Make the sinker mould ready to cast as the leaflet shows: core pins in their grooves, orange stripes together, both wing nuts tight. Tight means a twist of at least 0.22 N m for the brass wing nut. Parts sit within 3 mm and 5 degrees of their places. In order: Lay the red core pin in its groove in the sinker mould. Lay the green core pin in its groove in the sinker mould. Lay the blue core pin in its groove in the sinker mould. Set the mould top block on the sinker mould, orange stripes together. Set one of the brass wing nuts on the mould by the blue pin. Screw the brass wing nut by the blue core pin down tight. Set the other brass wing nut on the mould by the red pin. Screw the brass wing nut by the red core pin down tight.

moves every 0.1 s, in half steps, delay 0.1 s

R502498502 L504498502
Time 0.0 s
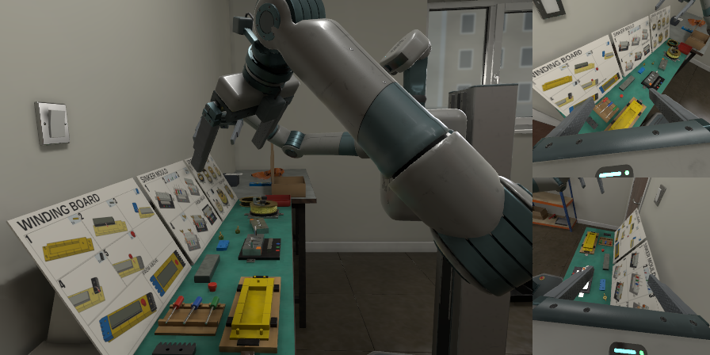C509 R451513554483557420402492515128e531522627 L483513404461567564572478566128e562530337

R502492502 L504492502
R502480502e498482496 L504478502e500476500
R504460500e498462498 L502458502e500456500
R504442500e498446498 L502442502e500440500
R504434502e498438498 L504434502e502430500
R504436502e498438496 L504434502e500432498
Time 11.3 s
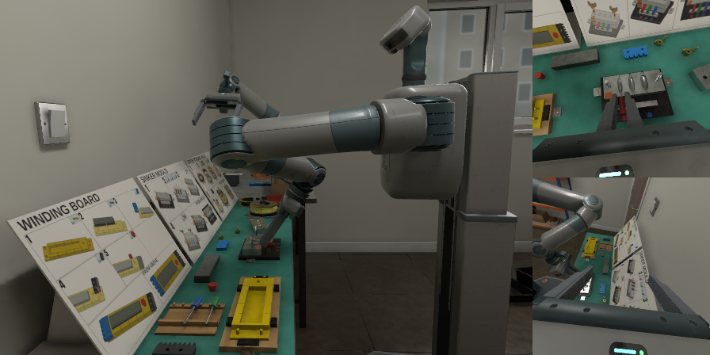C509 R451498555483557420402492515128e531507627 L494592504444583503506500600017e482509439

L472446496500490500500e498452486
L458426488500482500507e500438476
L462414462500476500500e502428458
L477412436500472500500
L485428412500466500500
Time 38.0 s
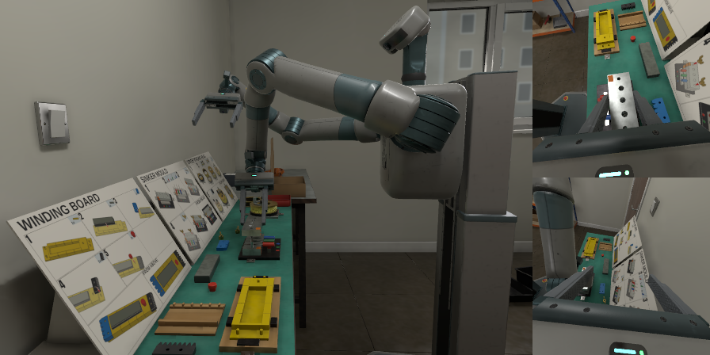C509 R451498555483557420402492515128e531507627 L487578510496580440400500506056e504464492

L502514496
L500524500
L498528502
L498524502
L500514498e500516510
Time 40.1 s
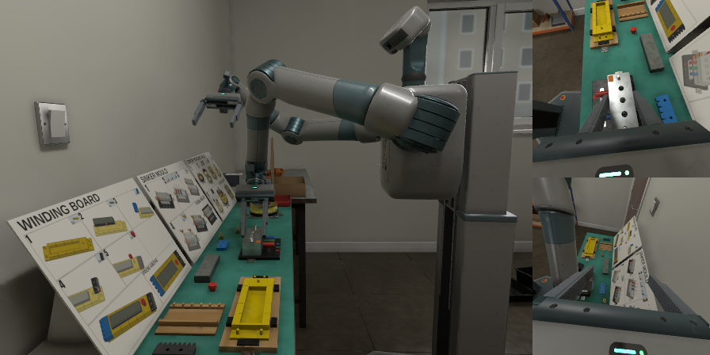C509 R451498555483557420402492515128e531507627 L487588510496580440400500506070e504470496

hold
L500494498502502500500
L498484502502506500500e496496490
L492474514506524498500e490490478
L484472530510550498500e478496462
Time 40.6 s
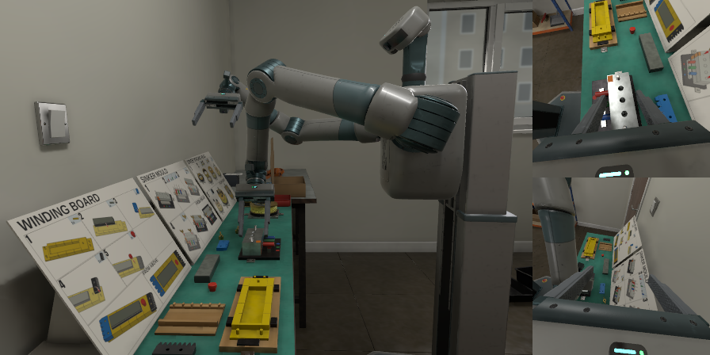C509 R451499555483557420402492515128e531507627 L486586510494580441401500510070e504469494

L474474548516576494500e461508438
L469480562518594492500e447530421
L465484568520602490460e447534417
L469488566520606488460e457520420
L473490560518606486462e469500426
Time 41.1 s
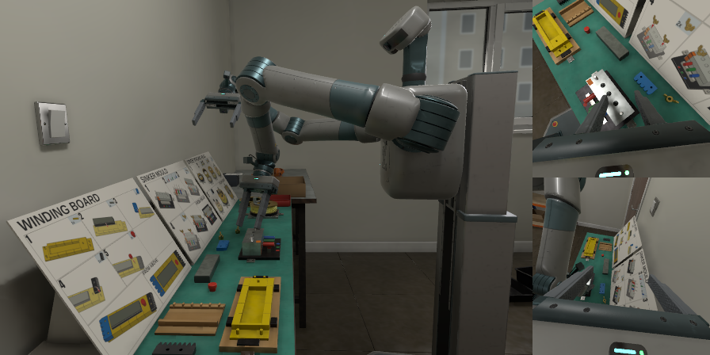C509 R451498555483557420402492515128e531507627 L480583522469587463425501566032e495471480

L483494552516608482500e475494428
L488496546512608480500e477496428
L490500542508608478500e475504422
L492500542506608478500e475514426
L492502542502608478500e477522434
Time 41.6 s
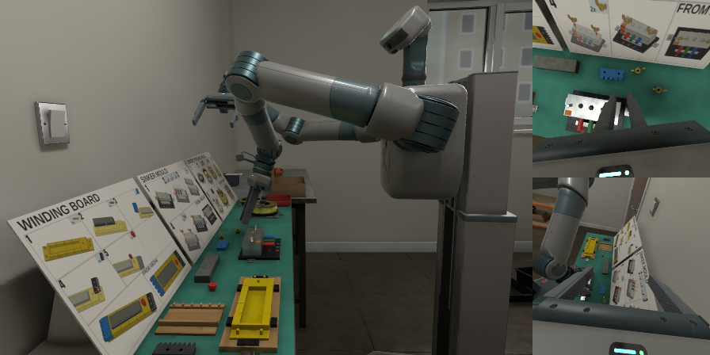C509 R451498555483557420402492515128e531507627 L477582532466594496491501600024e490470466

L492500540500608478500e479528446
L492500538496606478500
L492500538494602480500
L492502540490602482500
L490504542488604484500e484580506
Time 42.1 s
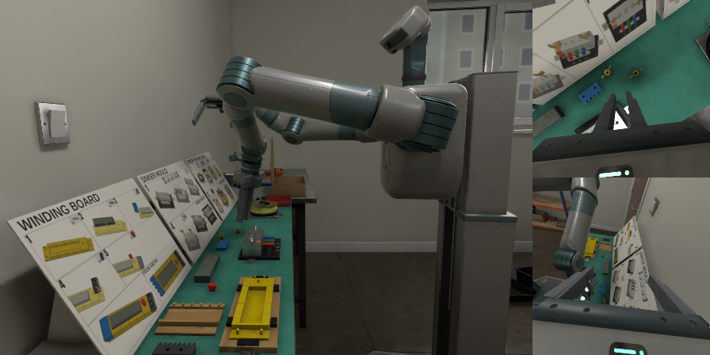C509 R451498555483557420402492515128e531507627 L475583541484598511560501580024e487477458

L486512548484606486500e488594534
L483524556482608488500e499596562
L477536562482604492500e511588594
L477542562482596494500e523576604
L482538548488572498500
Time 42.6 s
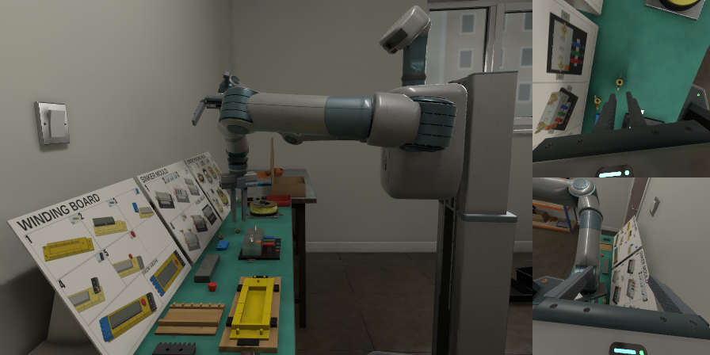C509 R451499555483557420402492515128e531507627 L471588552499600504598500519024e487494470

L490530530492546500500
L496518512
hold
L500502498500504500500
L502498498
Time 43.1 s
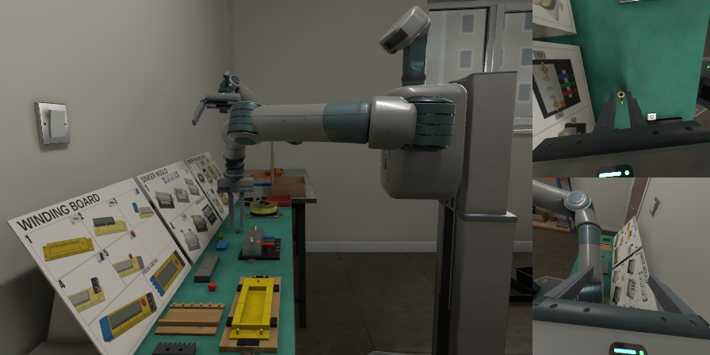C509 R451498555483557420402492515128e531507627 L470592556500600500600500499024e489499477

hold
hold
L500510498
L500522498
L500534498
L502534498
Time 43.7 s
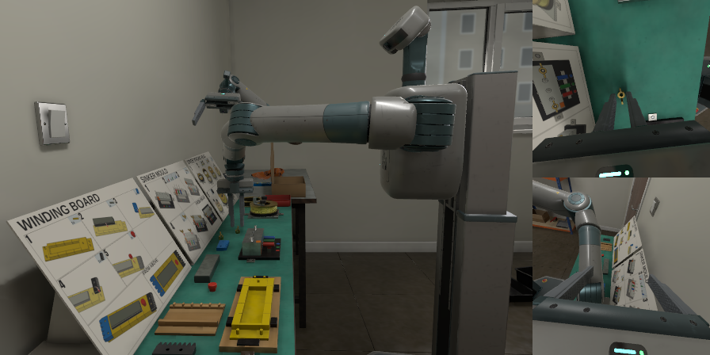C509 R451498555483557420402492515128e531507627 L470595557500600500600500498024e489501478

L502526498
hold
L502504498502500502500
hold
hold
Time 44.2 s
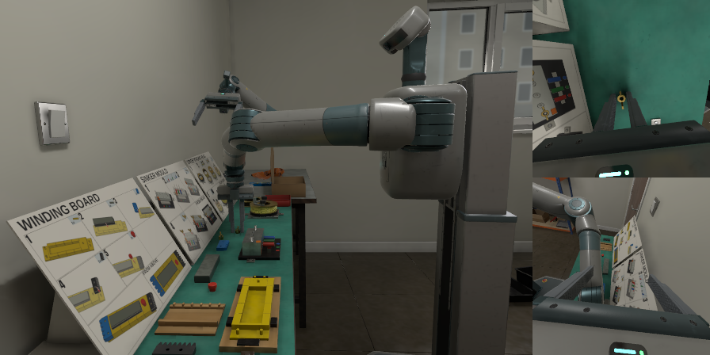C509 R451498555483557420402492515128e531507627 L470599557500600500600500498024e489503478

L500496498500500500485
hold
L502498498
hold
L504496496
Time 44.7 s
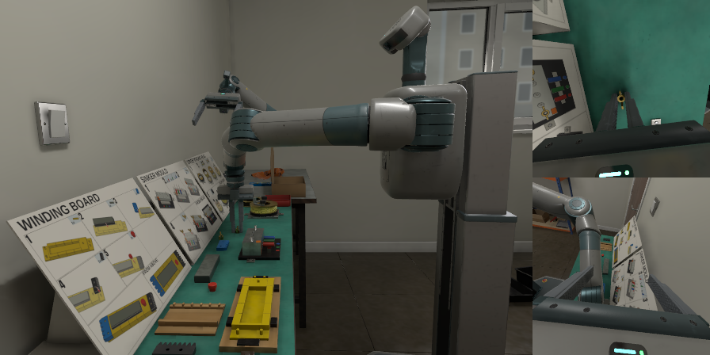C509 R451498555483557420402492515128e531507627 L469599557500600500600500498017e489503478

L504486496
L506470492500498500500
L512446480500496500500
L522426464500494500500
L533416446500492500500
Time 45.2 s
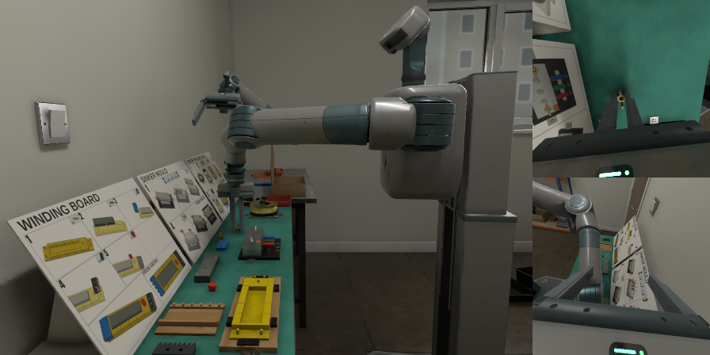C509 R451498555483557420402492515128e531507627 L470594555500600500600500500017e488498475

L541416430500488500500
L551436415500482498500
L559460403500478498500
L565482397498478498500e489462410
L563494397498480498500e493466418
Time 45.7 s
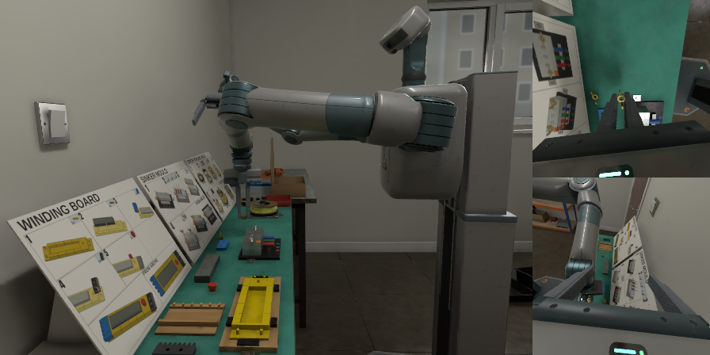C509 R451498555483557420402492515128e531507627 L479581540499600501599501510017e485485457

L551502417498486498500
L537506440
L522506466500496498500
hold
L504500492
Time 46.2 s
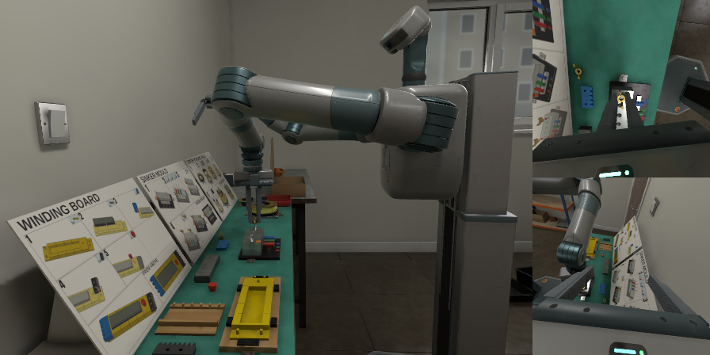C509 R451498555483557420402492515128e531507627 L488582527500600500598500518017e485481448

hold
hold
hold
L502502498
L502506500
L502512500
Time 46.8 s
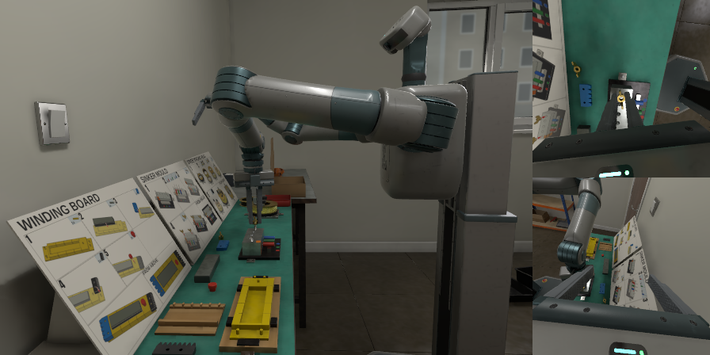C509 R451498555483557420402492515128e531507627 L488582526500600500598500518017e484482447

L502516500
L502516498
L502516498500506500500
L502510498500538500500
L502506498500576500500
